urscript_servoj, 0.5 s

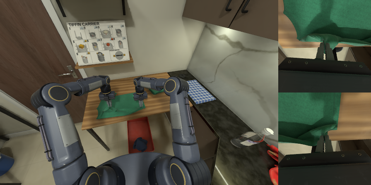R joints -7 62 13 65 -28 77 21, 536 -84 63, -27 -3 -96, 15 -99 -1, 3. L joints 2 50 14 73 -29 76 21, 532 173 108, -21 0 -98, -2 -100 0, 5. Torso joints 548. Base. Head -7 46. Camera 55 -9 723, 69 -8 -72, -12 -99 0
servoj([-0.1151, 1.0792, 0.2242, 1.1407, -0.4968, 1.3514, 0.3712]) # right
rq_move(248) # right
servoj([0.0426, 0.8708, 0.2495, 1.2757, -0.5140, 1.3341, 0.3731]) # left
rq_move(244) # left
set_torso([0.548])
set_base([0.000, 0.000, 0.0000])
set_head([-0.1198, 0.7977])

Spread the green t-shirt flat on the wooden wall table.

servoj([-0.1269, 1.2464, 0.2141, 0.8635, -0.4682, 1.5677, 0.3015]) # right
rq_move(255) # right
servoj([0.0202, 1.0978, 0.2320, 0.9587, -0.5496, 1.5365, 0.1744]) # left
rq_move(239) # left
set_base([0.000, 0.000, 0.0001])
